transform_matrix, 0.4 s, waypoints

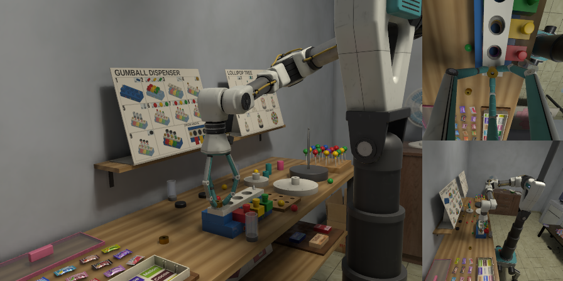R 397 128 895, -1 0 -100, -96 28 1, 22, tips 0 -17 198, 15 8 198, -15 8 198. Base. Camera -308 808 1235, 72 -68 -16, -69 -72 -4
matrix: -0.278 -0.960 -0.007 0.397 -0.960 0.278 0.004 0.128 -0.002 0.008 -1.000 0.895; gripper: 0.022; thumb: 0.000 -0.017 0.198; index: 0.015 0.008 0.198; middle: -0.015 0.008 0.198
base: 0.000 0.000 0.000

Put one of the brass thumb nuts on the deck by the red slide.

matrix: -0.956 -0.295 -0.005 0.397 -0.295 0.956 0.008 0.127 0.002 0.009 -1.000 0.895; gripper: 0.007; thumb: 0.000 -0.007 0.195; index: 0.000 0.001 0.193; middle: -0.001 -0.001 0.193
